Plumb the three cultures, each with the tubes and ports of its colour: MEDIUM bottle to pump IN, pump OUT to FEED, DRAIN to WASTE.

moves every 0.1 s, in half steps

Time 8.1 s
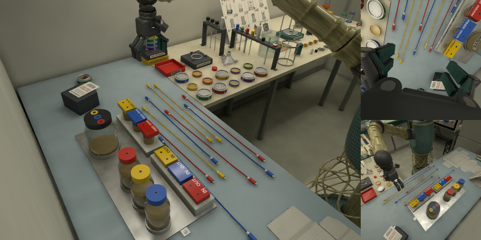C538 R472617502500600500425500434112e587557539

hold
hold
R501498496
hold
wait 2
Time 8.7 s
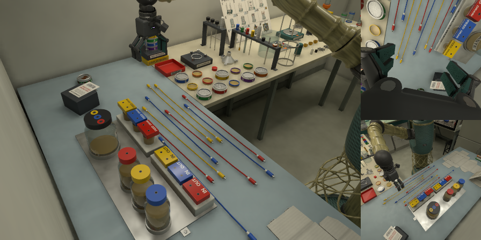C538 R472616502500600501425500434112e587557539

R497508497500500500460
R492518493500500500460
R484538487500500500460
R475558482500500500460
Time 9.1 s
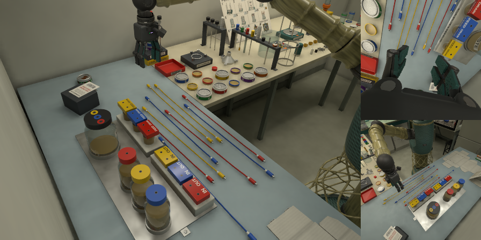C538 R470622500500600500425500434063e585560537

R468580477500500500470e466536472
R461594474e461544463
R461598472500500500500
R463598473
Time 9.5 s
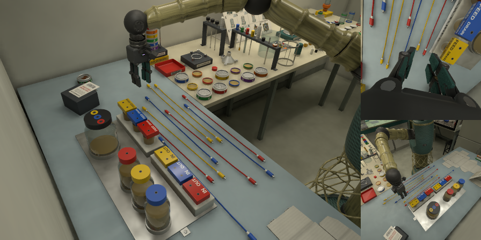C538 R462640495501600500425501434036e577569530

R470586478
R477572482
R485552488
R490536492500500500500
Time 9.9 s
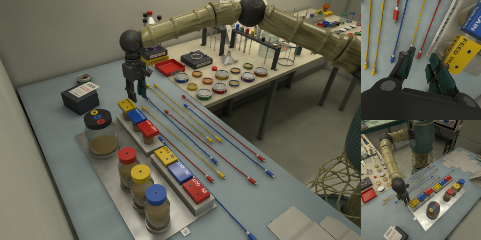C538 R457657491501600500425501434036e571579525

R495518496
R499510497
hold
hold
hold
